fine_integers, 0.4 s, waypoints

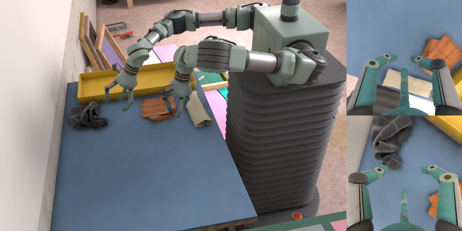R 702 -96 86, 48 6 -88, -87 -10 -48, 80, tips 0 -48 147, 41 24 147, -42 24 147. L 470 37 96, 21 0 -98, 86 -48 18, 33, tips 0 24 147, 21 -13 147, -21 -12 146. Base. Camera 619 1151 961, -10 -78 -62, -98 16 -5
70159,-9646,8566,-20345,18111,-4560,7955,0,-4763,14656,4112,2380,14668,-4177,2402,14690,47029,3692,9554,26028,15398,2757,3274,0,2433,14680,2128,-1252,14664,-2100,-1182,14630,0,0,0

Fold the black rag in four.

76293,-7016,6947,-18872,18310,-4910,8042,0,-4760,14647,4185,2440,14651,-4203,2429,14693,47034,3722,9547,26029,15396,2752,3238,0,2499,14658,2133,-1250,14643,-2120,-1168,14640,9,-2,-1
